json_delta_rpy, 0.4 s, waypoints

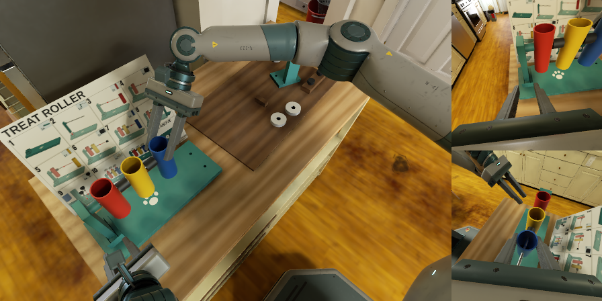R 722 96 1067, -14 63 -77, 97 22 0, 48. L 627 314 988, 74 -1 -67, -1 -100 0, 40. Base. Camera 358 244 1623, 37 -40 -84, -73 -68 0

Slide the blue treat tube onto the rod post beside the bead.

{"right": {"position": {"x": -0.3, "y": 0.4, "z": 0.4}, "rotation": {"roll": 0.0, "pitch": 0.1, "yaw": 0.0}, "grip": 0.45}, "left": {"position": {"x": -0.2, "y": 0.3, "z": -0.1}}, "base": {"forward": 0.0, "left": 0.1, "turn_left": 0.0}}
